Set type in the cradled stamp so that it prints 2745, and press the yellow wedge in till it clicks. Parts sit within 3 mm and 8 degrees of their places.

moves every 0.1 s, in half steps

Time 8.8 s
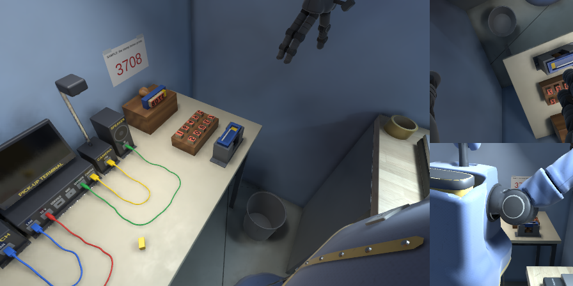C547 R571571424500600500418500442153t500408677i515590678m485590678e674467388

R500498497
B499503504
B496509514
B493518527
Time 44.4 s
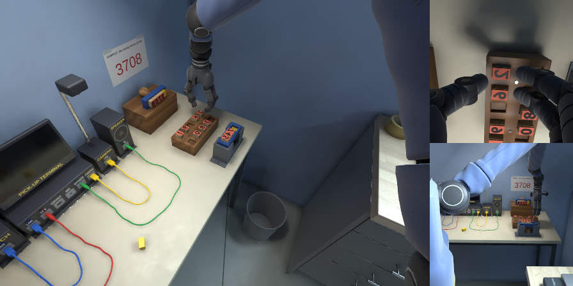C547 R488639433500600500588500453034t500471677i515528678m485528678e557487369

hold
hold
R502500499
R501504502500502500500
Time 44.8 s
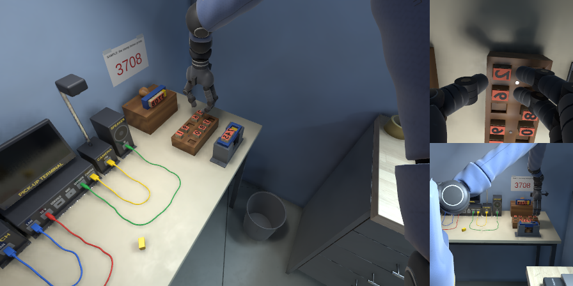C547 R488640433500600500588500453034t500471677i515528678m485528678e557487369

R500512500
R500518497
R500520497
R502518499
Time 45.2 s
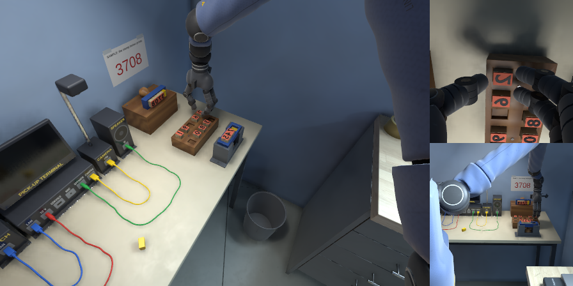C547 R487644434500600500588500452034t500471677i515528678m485528678e556490371

R503514497
R503508497
R502502496
hold
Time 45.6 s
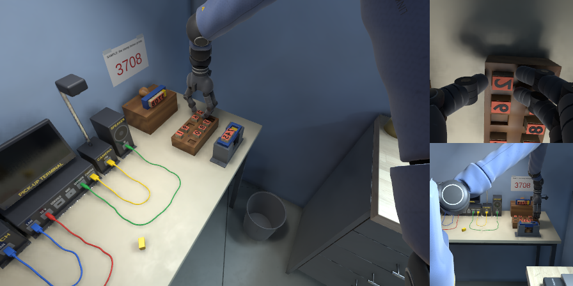C547 R488647434500600500588500452034t500471677i515528678m485528678e556491371

hold
hold
R502496499t500505500i500495500m500494500
hold
Rt500505500i500495500m500494500
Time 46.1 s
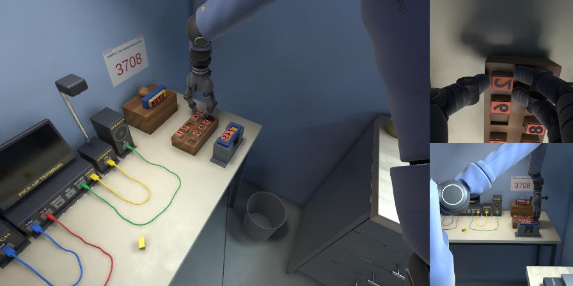C547 R488647434500600500588500452027t500475677i515525678m485524678e556491372

Rt500505500i500495500m500494500
Rt500501500i500495500m500499500
Rt500502499i500499499m500497499
Rt500505498i500497499m500495498
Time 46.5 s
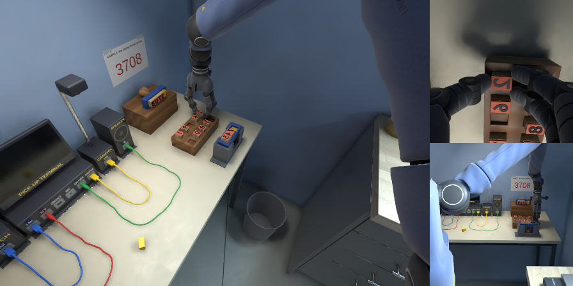C547 R488647434500600500588500452024t500476677i515522678m485522679e556491372

Rt500508497i500496498m500494497
R500490497m500494498
R500480497
R502460496
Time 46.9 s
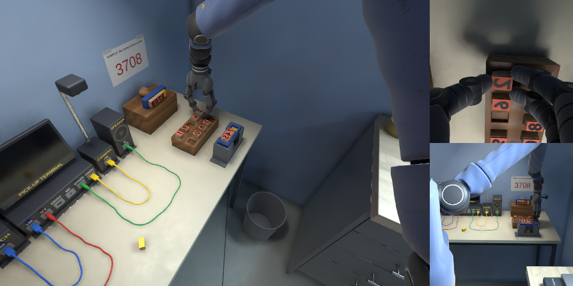C547 R488644434500600500588500452022t500477676i515522678m485522678e556490371

R506440492i500495499
R518426481
R535424467e532452473
R555438450
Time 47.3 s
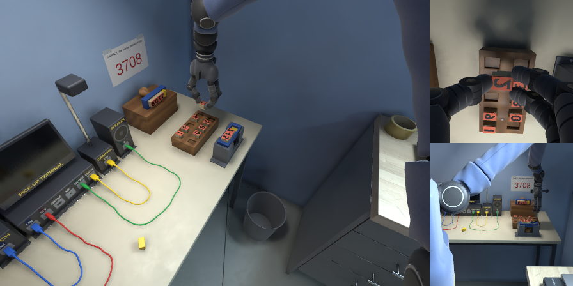C547 R493630429500600501588501452022t500477676i515522678m485522678e563481365

R573460434t500508498i500494498m500493498
R582482427t500509497m500492498
R585492424
R581496425
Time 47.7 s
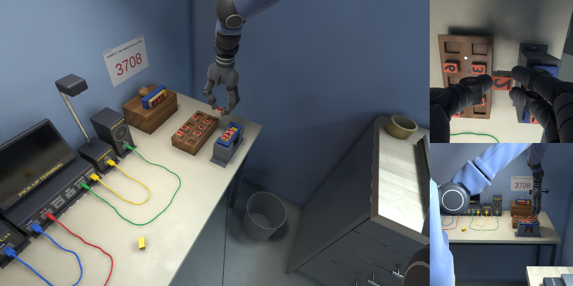C547 R510627413499600501588501452022t500477676i515522678m485522678e580472358

R576498429
R561502442e538488483
R543508461
R523510478
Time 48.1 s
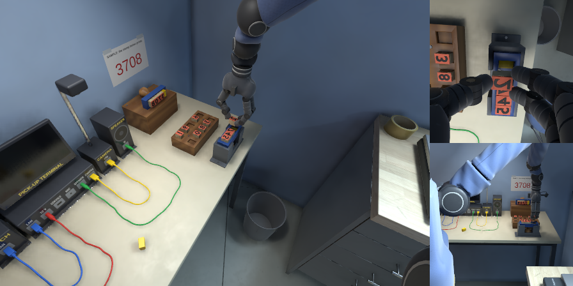C547 R521628402499600501588501452022t500477676i515522678m485522678e591468353

hold
R503498497499500498500
R502496499
hold
R502500496
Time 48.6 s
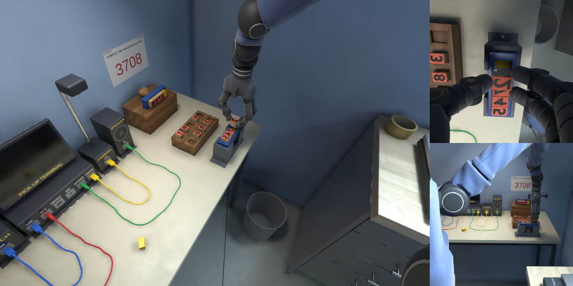C547 R521629402500600500588500452022t500477676i515522678m485522678e591468353

R503506495501498502500
R503510495503498503500
R502510493
R499510493501500504500
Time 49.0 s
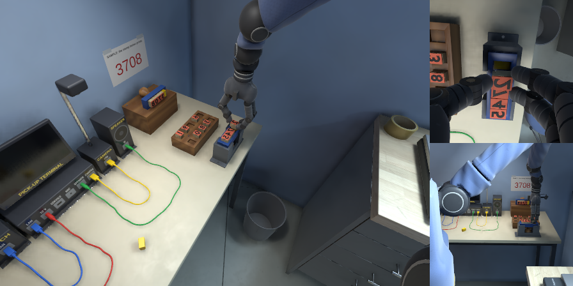C547 R522631401499600501588501453022t500477676i515522678m485522678e592469354

R498508491
R499506493
R499506493
R499506496
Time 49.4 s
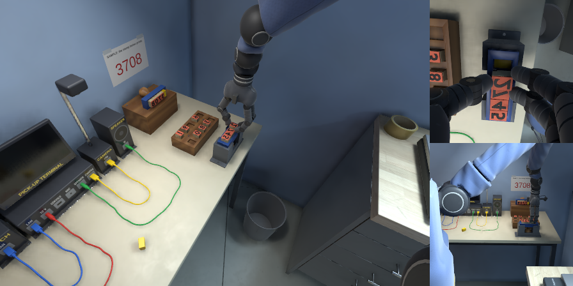C547 R521634400497600501588503453022t500477676i515522678m485522678e593471355

R500506497
R500506497
R500506497t500507498m500493498
R500504497t500506498i500495498m500494498
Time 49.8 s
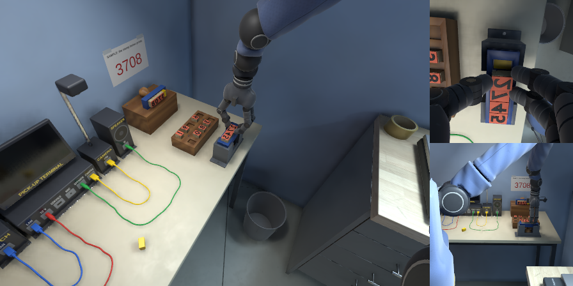C547 R521635400498600501588503453022t500477676i515522678m485522678e593472356

hold
hold
Rt500505499i500496499m500495499
R503496497t500502500i500499500m500498500
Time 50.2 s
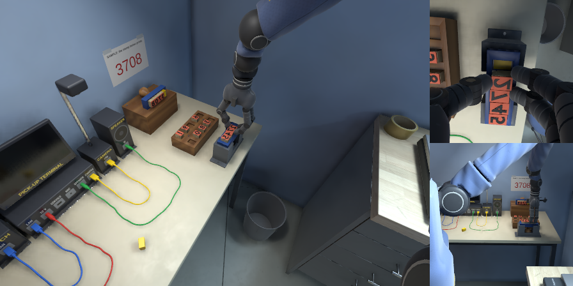C547 R521636400497600501588503453022t500477677i515521678m485522678e593473357

R503494497t500499500i500501500m500501500
R502492499t500498500i500502500m500502500
R500484497t500497500i500504500m500504500
R499476496t500496500i500505500m500504500
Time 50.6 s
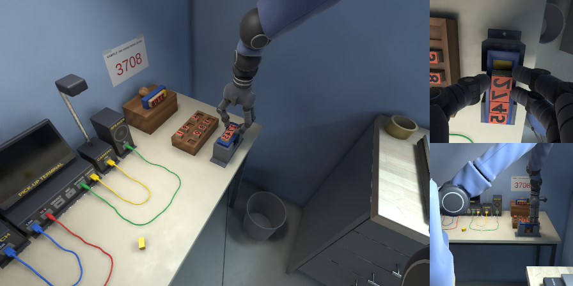C547 R521635400497600501588503453027t500474677i515524678m485524679e593472356

R496468490t500494500i500507500m500507500
R491466481500502500500i500505500
R479476463500506500500
R466490442502508499500m500501499e480498501
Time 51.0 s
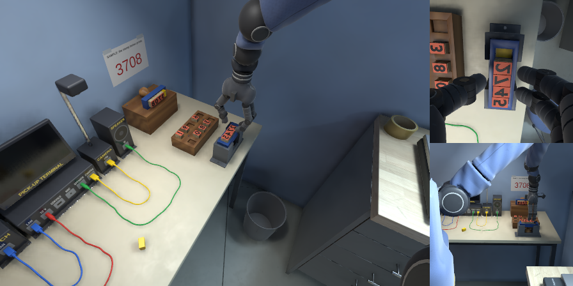C547 R518629396497600501587503451039t500469677i515530678m485530679e594469353

R453498421500510497500e470500505
R446498410499514498500e468504509
R443496407500514500500e467504510
R443496407498514501500e461504510
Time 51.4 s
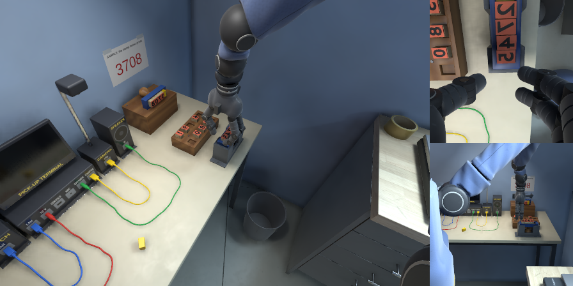C547 R506629379499600502582502443039t500468677i515530678m485530678e587468353

R444496405498514501500e471524525
R443496407497514500500e477540538
R444498408497514500500e461530528
R444498408500514500500
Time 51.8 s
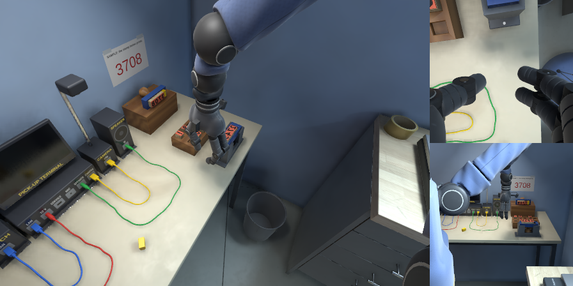C547 R493629359499600501576501435040t500468677i515530678m485530678e579471358

R442496405500514500500
R442496405497514500500e440528523
R443498407497514500500e440530523
R444502408498514501500e432530519
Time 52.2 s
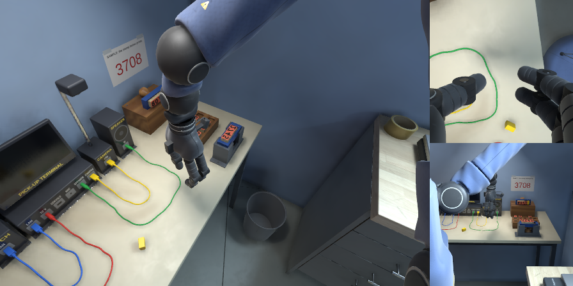C547 R480629340500600501568501427040t500468677i515530678m485530678e563473360

R446508410498514501500e422532517
R447518414498512501500e412524505
R448538415497512500500
R447554414497512500500
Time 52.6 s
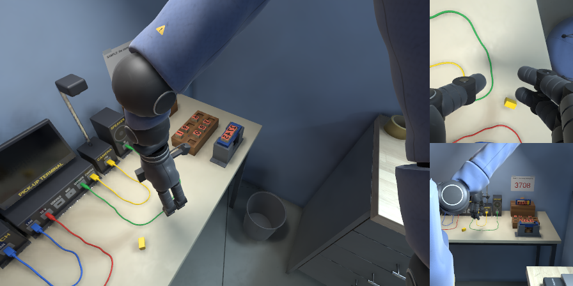C547 R468634321501600501561501420040t500468677i515530678m485530678e541476359

R449564417498512501500
R453568421498512501500
R463556436497510503500e411548495
R476536457497506503500e455556518
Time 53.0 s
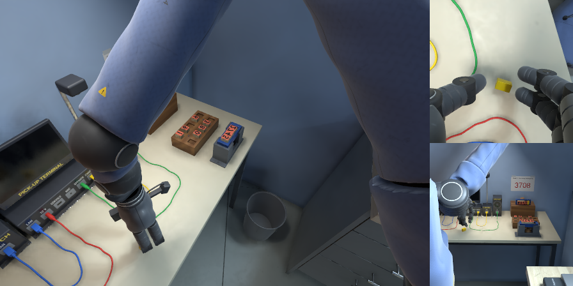C547 R457648305501600501553500415040t500468677i515530678m485530678e514483354

R489518478e485548526
Re499528517
hold
hold
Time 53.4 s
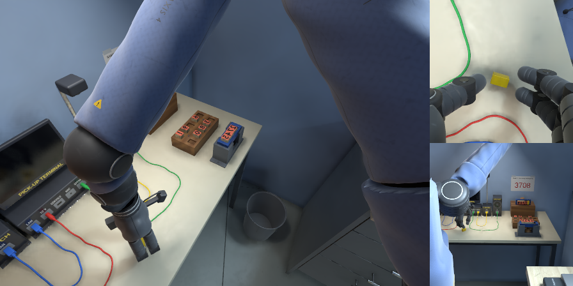C547 R456650302500600500553500415040t500468677i515530678m485530678e512489357

hold
R499500498500496500500e503516513
R497502500500492500500e504526520
R498508501500488500500e503532521
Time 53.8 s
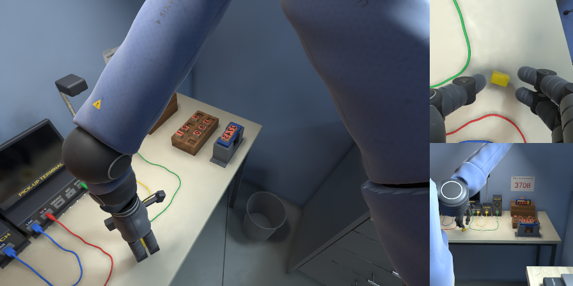C547 R455651302500600500555499417040t500468677i515530678m485530678e512491359

R498512501501486502500e500532518
R499516498501490502500e493528514
R499518498
R500518497500498500500
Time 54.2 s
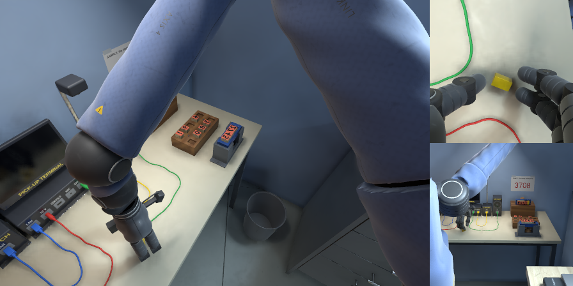C547 R454655303500600500561500421040t500468677i515530678m485530678e511496361

R503518497
R502512499
R500506497
hold
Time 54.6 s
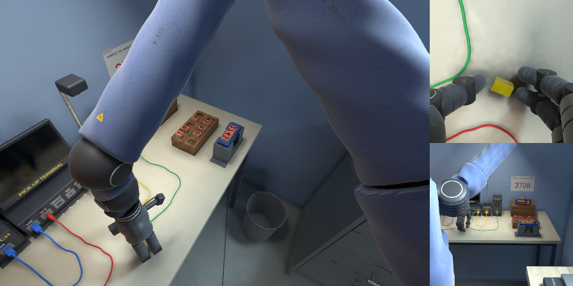C547 R454658303500600500561500421040t500468677i515530678m485530678e509498361

hold
hold
Rt500510499i500491500m500492500
Rt500512499i500488500m500489500
Rt500502499i500499499m500500501
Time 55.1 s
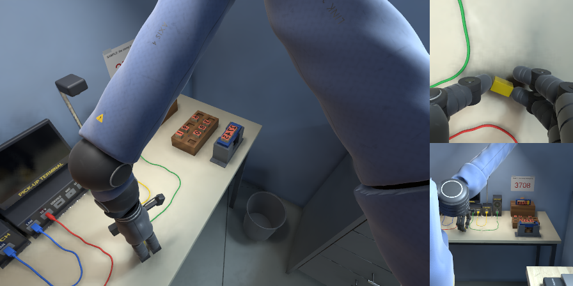C547 R454658303500600500561500421023t500477676i515522678m485523678e509498361

Rt500504499i500497499m500497499
Rt500508497i500495498m500494498
Rt500513496i500490498m500490497
hold
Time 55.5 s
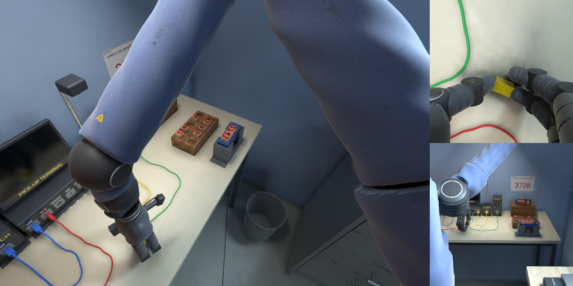C547 R454658303500600500561500421017t500481675i515517676m485524678e509498361

Rt500508498m500490497
R502492499m500488497
R502482499i500498500
R508464506500498500500t500508497
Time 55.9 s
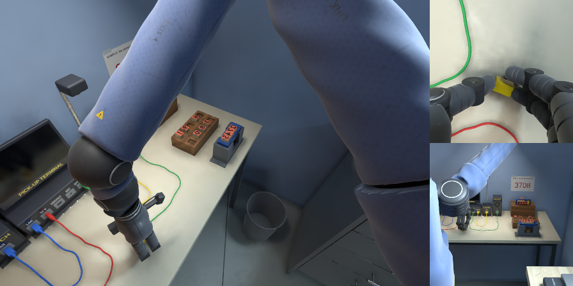C547 R455656303500600500561500421015t500481675i515514676m485524678e510497361

R516442521500496500500
R528424542500492500500
R541416563500486500500t500509497i500499499m500487496
R550418576500484500500e638482537
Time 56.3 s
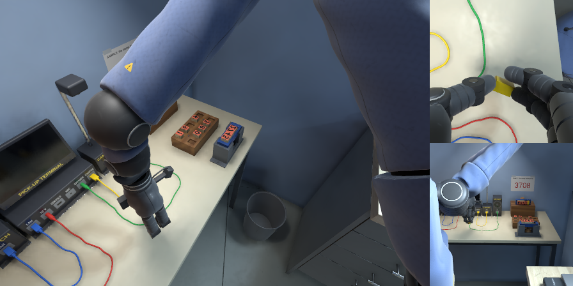C547 R462640314499600499567500426014t500481675i515512675m485524678e529489365

R556424583502482499500e641494534
R557436588502480499500e635504528
R557454588502480499500e627518528
R559472592503482497500e614532528
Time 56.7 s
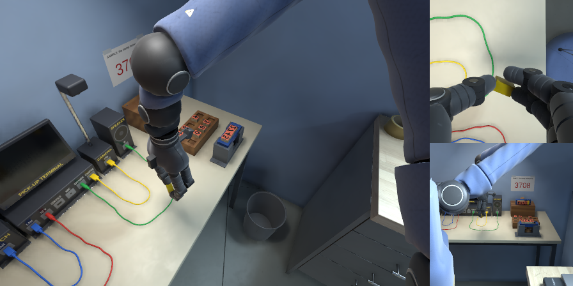C547 R474628333499600499577500436014t500482675i515512675m485524678e561490371

R560488594503482497500
R559496592503480497500
R559498589503480497500
R556498586504482499500
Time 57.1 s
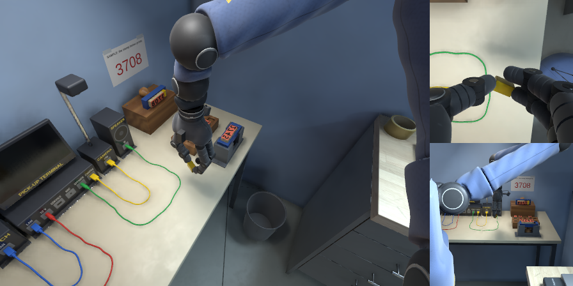C547 R487628352500600499585500448014t500482675i515512675m485524678e584500376

R554498583503482500500
R552498579502482499500e571526499
R554498583503482497500e548470477
R557496591504482499500e548452467
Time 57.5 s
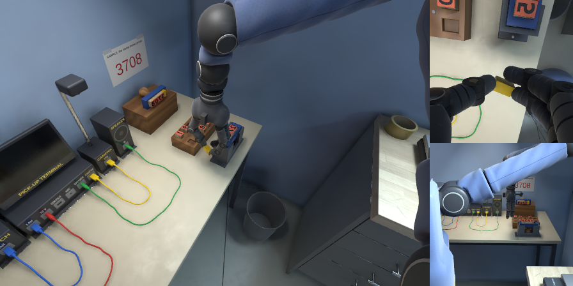C547 R499628371500600499592500460014t500482675i515512675m485524678e600504375

R561494592504482499500
R563496594502482499500
R560496594502480499500
R559496592503480500500
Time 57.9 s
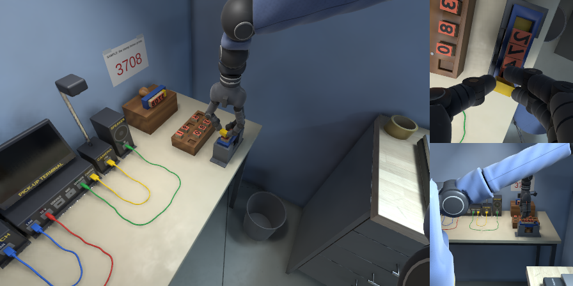C547 R512628391500600499597500474014t500482675i515512675m485524678e610500369

R556498583503482500500
R551498577503484500500
R538502559503488497500
R526508536502492499500
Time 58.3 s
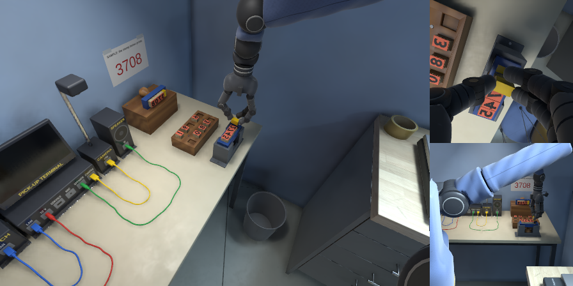C547 R522629406500600499599500484014t500482675i515512675m485524678e615497366

R512508514
Rt500508498m500486496
R500496497
hold
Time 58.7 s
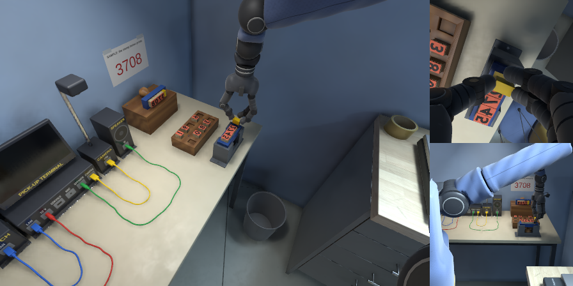C547 R523630407500600500599500485014t500481676i515512675m485524678e615497366

hold
hold
R497504497500498497500
R495510497498496494500
R496514495496494493500
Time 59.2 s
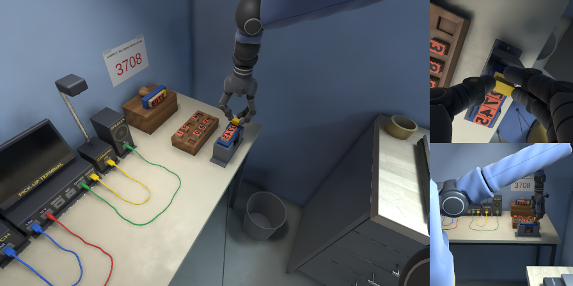C547 R523631407502600499599498487014t500481676i515512675m485524679e612498368

R499512496496494493500
R500510497
R500506497t500508497
R502506496i500500501
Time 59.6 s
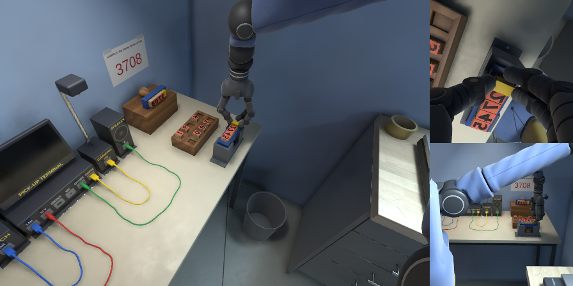C547 R522634407505600497599494489014t500481676i515512675m485524679e609500370

R502506496
R500506497
R500508497
Rt500506498i500501500m500488496
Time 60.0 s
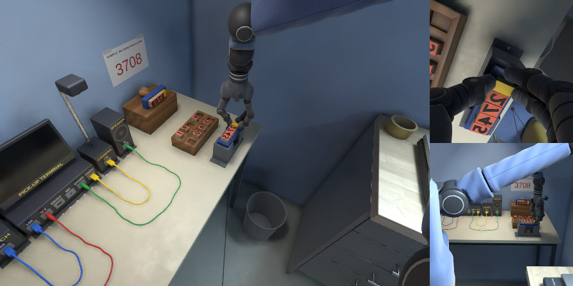C547 R522636407505600497599494489015t500481676i515512676m485524679e609501370

Rm500489496
Rt500505499i500502501m500489497
Rt500505498
Rt500504498i500501500m500491497
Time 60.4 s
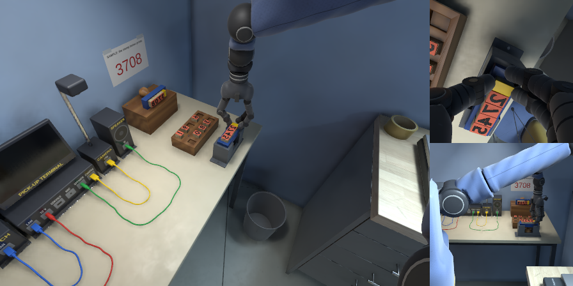C547 R522636406505600497599494489016t500480677i515514676m485524678e609501370

Rt500502499i500500499m500497499
R500494497t500500499m500501500
Rt500499500i500502500m500503500
R503492497t500497500i500504500m500503500
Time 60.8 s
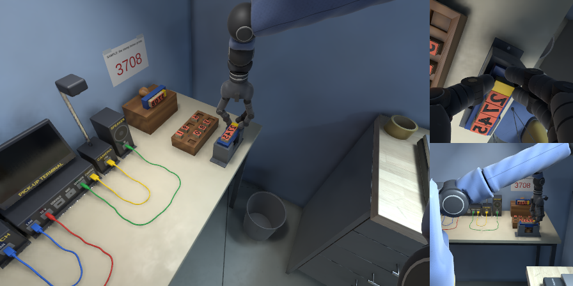C547 R522636407505600497599494489018t500479676i515514676m485526679e609501370

R503490497t500496500i500505500m500504499
R500486497t500492500i500511501m500506499
R500480497t500493500i500510502m500503500
R505476496i500508502m500499500
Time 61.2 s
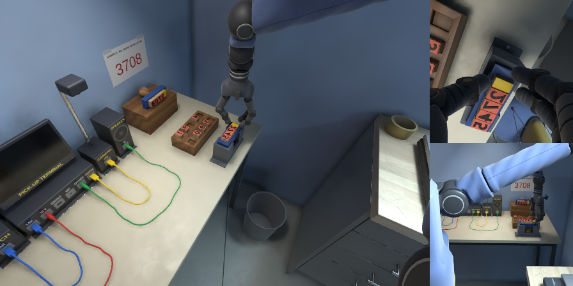C547 R522634406505600497599494489033t500472676i515523677m485531678e609499369

R513480494501500502500i500505501m500498500
R523486493503500503500
R531492489502500506500
R536496487504500507500
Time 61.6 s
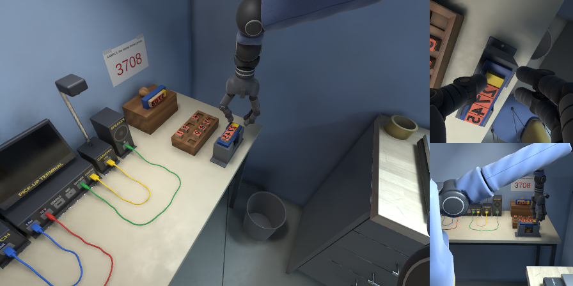C547 R527631405503600498599497489036t500470676i515528678m485529678e615496366

R531500489
R519502491503500503500
hold
hold
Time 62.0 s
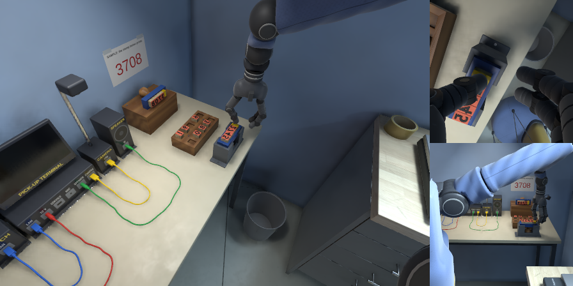C547 R531632404500600500599500489036t500470676i515528678m485529678e620495363

hold
hold
R503500497
R503504497
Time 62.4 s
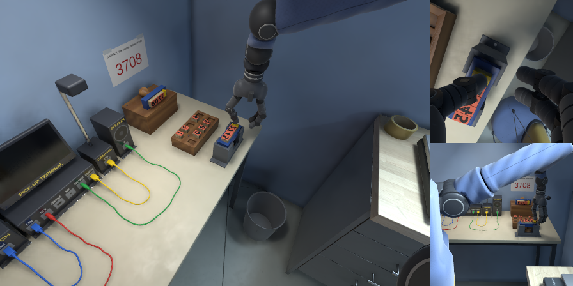C547 R531632404500600500599500489036t500470676i515528678m485529678e620495363

R502506496
R500506497
R500506497
R503508497
